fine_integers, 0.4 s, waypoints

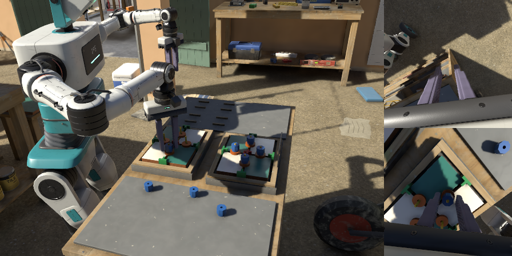R 413 -193 68, 0 1 -100, -92 -38 0, 36. L 377 411 126, 0 0 -100, 60 80 0, 29. Camera 556 -1146 659, -6 87 -48, 100 4 -4
41254,-19313,6786,-26098,17398,70,3613,37685,41104,12628,9916,29780,-3,2915

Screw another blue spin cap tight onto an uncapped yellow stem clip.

42265,-21344,9641,-27785,14515,59,3913,37672,41134,12620,9896,29785,-3,2915
